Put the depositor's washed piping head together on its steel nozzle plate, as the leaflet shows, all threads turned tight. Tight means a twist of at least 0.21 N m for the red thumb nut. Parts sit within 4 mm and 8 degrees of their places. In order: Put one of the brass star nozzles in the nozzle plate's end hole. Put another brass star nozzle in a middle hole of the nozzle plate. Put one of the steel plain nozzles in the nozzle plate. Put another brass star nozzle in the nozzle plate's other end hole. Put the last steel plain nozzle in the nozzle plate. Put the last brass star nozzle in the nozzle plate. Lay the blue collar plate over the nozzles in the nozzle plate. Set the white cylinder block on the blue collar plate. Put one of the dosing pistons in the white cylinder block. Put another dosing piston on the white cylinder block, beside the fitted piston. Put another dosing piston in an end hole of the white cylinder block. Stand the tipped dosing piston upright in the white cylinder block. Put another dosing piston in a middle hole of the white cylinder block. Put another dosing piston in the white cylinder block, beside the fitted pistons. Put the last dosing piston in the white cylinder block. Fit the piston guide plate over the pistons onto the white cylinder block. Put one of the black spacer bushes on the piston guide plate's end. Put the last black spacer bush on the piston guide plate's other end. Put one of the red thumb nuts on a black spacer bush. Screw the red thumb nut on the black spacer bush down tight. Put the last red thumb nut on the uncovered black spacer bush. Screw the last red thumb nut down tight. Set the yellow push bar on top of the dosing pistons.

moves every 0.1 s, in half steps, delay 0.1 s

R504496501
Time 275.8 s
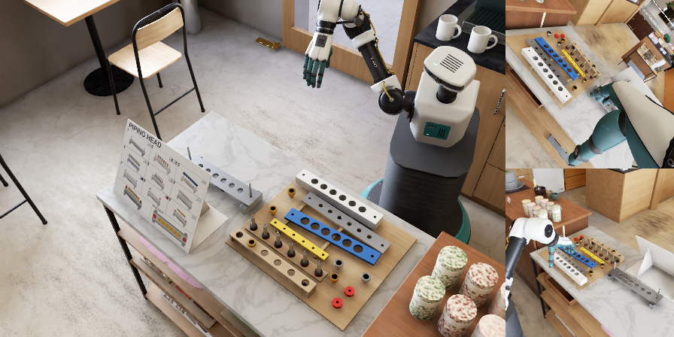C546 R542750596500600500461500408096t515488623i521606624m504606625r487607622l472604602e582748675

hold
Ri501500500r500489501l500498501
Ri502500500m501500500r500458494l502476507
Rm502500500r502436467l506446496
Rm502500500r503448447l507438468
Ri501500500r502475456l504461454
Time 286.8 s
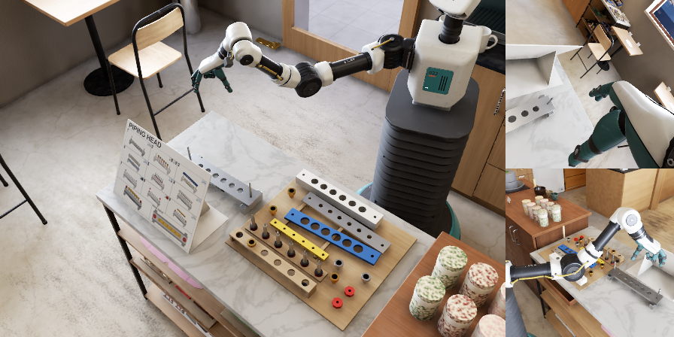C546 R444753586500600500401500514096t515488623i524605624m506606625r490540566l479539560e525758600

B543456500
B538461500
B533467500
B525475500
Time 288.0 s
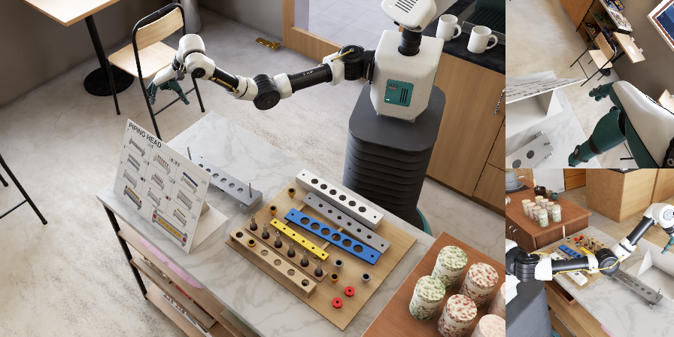C546 R412753573500600500401500514096t515488623i524605624m506606625r490540566l479539560e492758587

hold
hold
hold
R511498483499510502500t500502501i500497501m500498500
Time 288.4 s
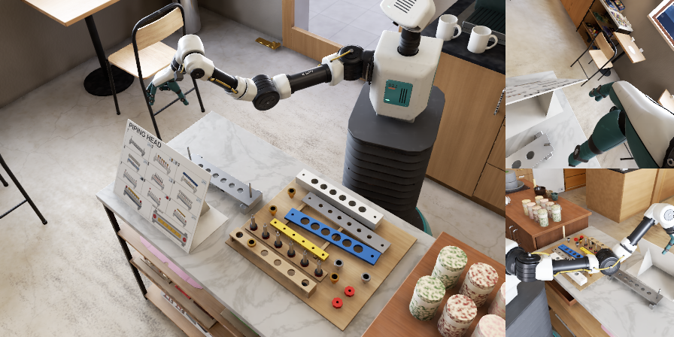C546 R411753573500600500401500514096t515488623i524605624m506606625r490540566l479539560e492758587

R520502465496518502500t500512501i500485501m500488500
R530502448495526504500t500511501
R534502441495532504500t500513501i500489500m500488500
R536504435494536506500t500512500i500490500m500488500
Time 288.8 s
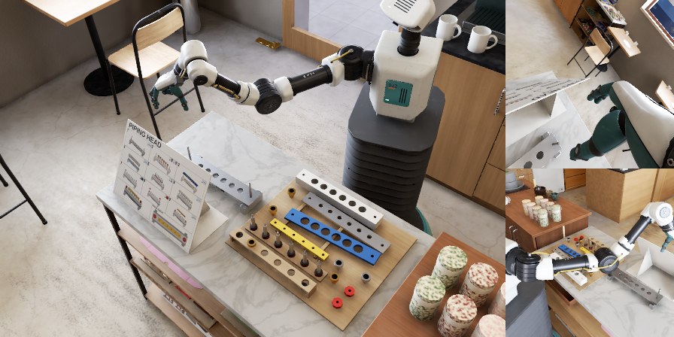C546 R414754566498600498403499525082t515497624i524592626m506597625r490540566l479539560e494760582

R536504435492536504500t500512500i500489500m500488500
R533504438493534503500t500511500i500489500m500488500
R533504438492534502500t500501500i500501500m500499500
R535504437492534502500t500510499i500497499m500495499r500500498l500500499
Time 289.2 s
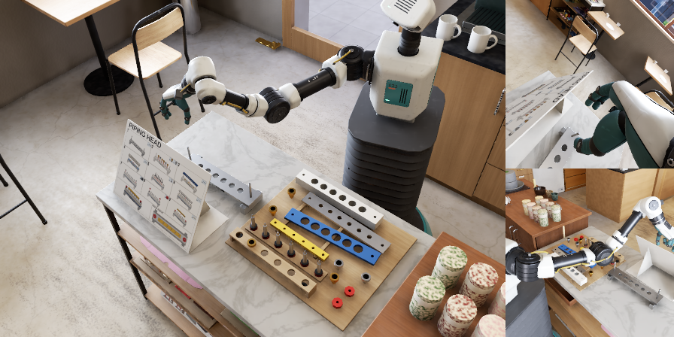C546 R421755552494600494413498549056t515511625i524580626m506583625r490540566l479539560e500760570

R536504438492534502500t500503500i500497500m500495500r500500499l501500500
R536504438492532502500t500504500m500495500r501500500
R532504440492530502500t500504500m500498500r500500501
R527502451493526503500t501519497i499491499m500493498r500500498l500500498
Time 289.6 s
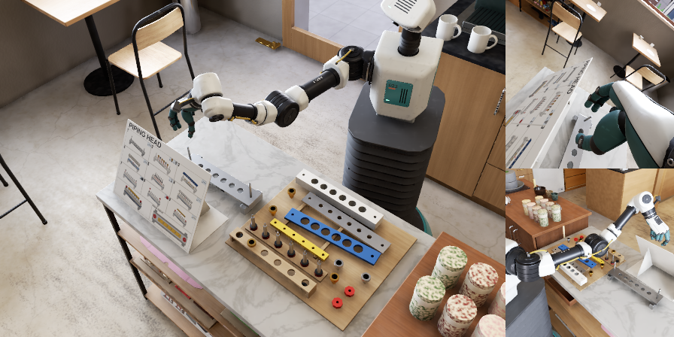C546 R427757539491599490427501569046t515516624i524577626m506577625r490540565l479539559e507755560

R521500464494520501500t500506499i500496499m500496499r499500500l499500500
R514498483497512501500t500496501i500501500m500500501l500500501
Rt499489501r500500501
hold
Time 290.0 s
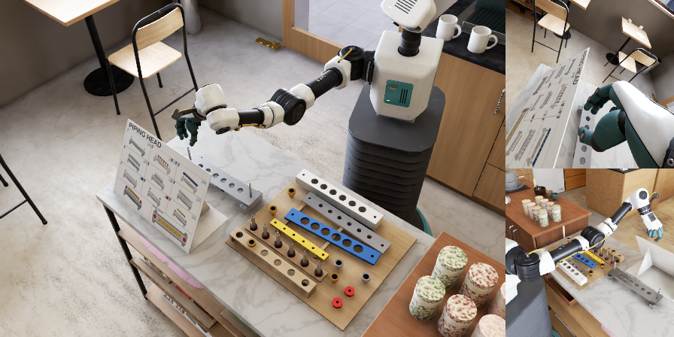C546 R431758530488599488439503579033t515524624i523573625m506573624r490540565l478539559e511749556

R503498502
hold
hold
R519500479502490501500
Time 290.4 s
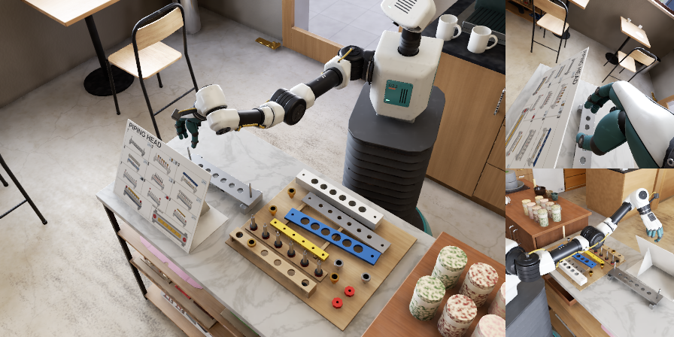C546 R431758530488599488439503579043t515517624i523576626m506576626r490540566l479539560e511749555

R534504455502478501500
R546508437504470501500
R551510433506466502500
R553510434507462504500
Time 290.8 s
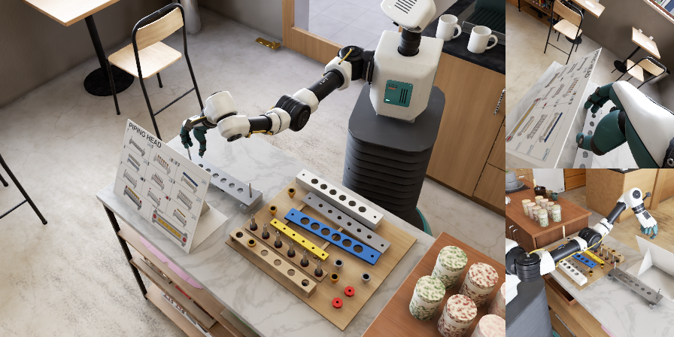C546 R438760520490599488427501568043t515517624i523576626m506576626r490540566l479539560e514753552

R555512438505462503500
R553512444506462502500
R553510449506462502500
R554512454506462502500
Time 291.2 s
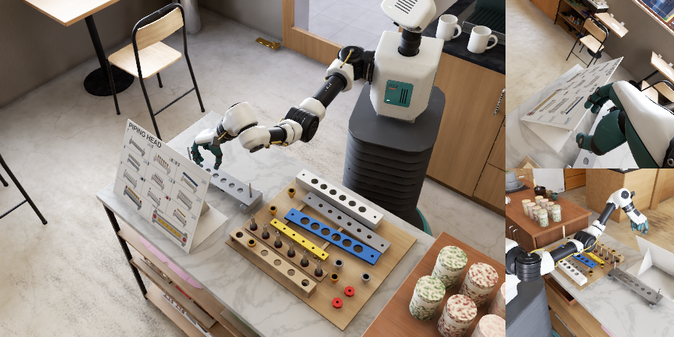C546 R448763507491599490411496545043t515517624i523576626m506576626r490540566l479539560e521761547

R552512460503464502500
R552518465503462502500
R550524471504462501500
R551532476504462501500
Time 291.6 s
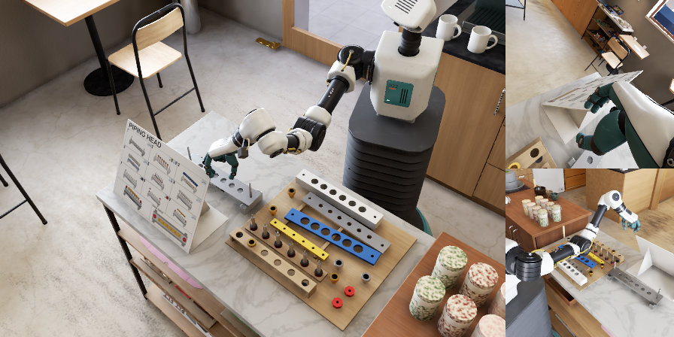C546 R459767499492599491402494519043t515517624i523576626m506576626r490540566l479539560e527770545

R551536481504464501500
R552540486504464501500
R550538492504462501500
R550538500504462501500
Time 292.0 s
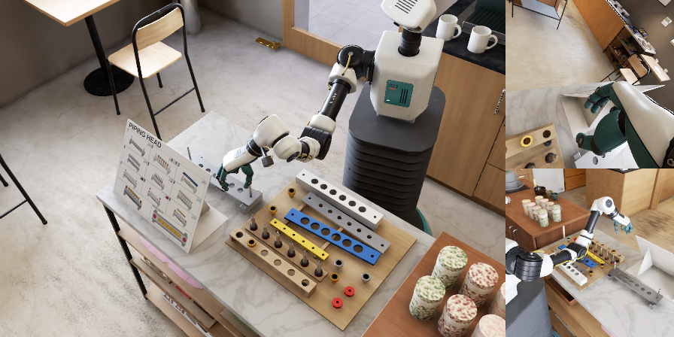C546 R469775495493600493401493492043t515517624i523576626m506576626r490540566l479539560e533781546

R550538504504462501500
R549540509504462501500
R551540514504462501500
R549540520504464498500
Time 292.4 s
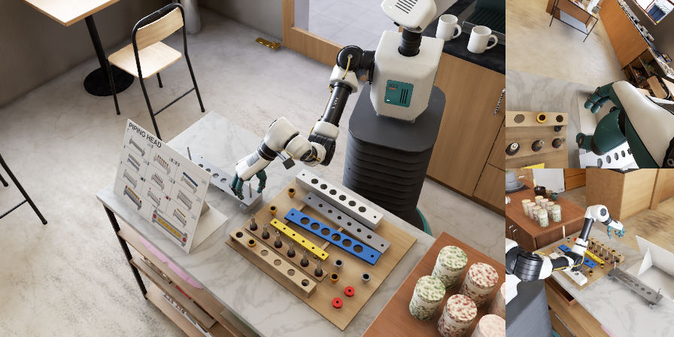C546 R479784496494600494407493465043t515517624i523576626m506576626r490540566l479539560e537794550

R548540525504464498500
R547540531503462499500
R548540536503462499500
R549542542504462498500
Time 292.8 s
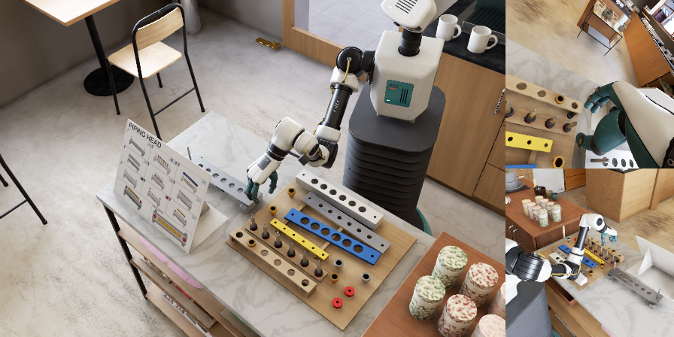C546 R489793501496600495420494441043t515517624i523576626m506576626r490540566l479539560e541805558

R549542546504462498500
R549542553504462498500
R547542560504462498500
R546542564503462499500
